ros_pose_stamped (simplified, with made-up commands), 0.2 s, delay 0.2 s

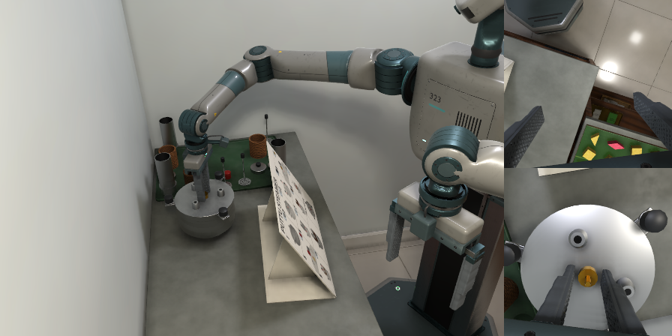R 588 -519 131, 0 0 -100, 75 66 0, 37. L 548 251 398, 0 0 -100, 0 100 0, 128. Base. Camera 1094 558 1050, -44 -69 -58, -82 57 -5
right_pose: {position: {x: 0.5877, y: -0.5185, z: 0.1305}, orientation: {x: -0.414, y: -0.910, z: -0.001, w: 0.000}}
right_gripper: {position: 0.0374}
left_pose: {position: {x: 0.5477, y: 0.2508, z: 0.3983}, orientation: {x: 0.000, y: -1.000, z: 0.000, w: 0.001}}
left_gripper: {position: 0.1280}
base: {forward: 0.0000, left: 0.0000, turn_left: 0.000}

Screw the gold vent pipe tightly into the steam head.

right_pose: {position: {x: 0.5881, y: -0.5189, z: 0.1301}, orientation: {x: -0.238, y: -0.971, z: -0.002, w: 0.001}}
right_gripper: {position: 0.0004}
left_pose: {position: {x: 0.5475, y: 0.2509, z: 0.3984}, orientation: {x: 0.000, y: -1.000, z: 0.000, w: 0.001}}
